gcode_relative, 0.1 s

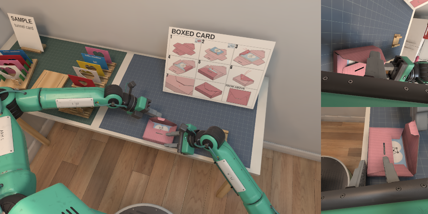R 482 -29 29, 1 80 -60, 98 12 17, 34. L 562 37 70, 15 -77 -62, -1 -63 78, 0. Base. Camera 141 -153 914, 47 20 -86, 29 -96 -6

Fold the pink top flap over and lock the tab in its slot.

T1 G91 G1 X0.0 Y0.0 Z0.0 A0.0 B0.0 C0.0 S34.0
T2 G91 G1 X-6.6 Y-0.8 Z-1.8 A1.5 B-2.2 C2.2 S0.0
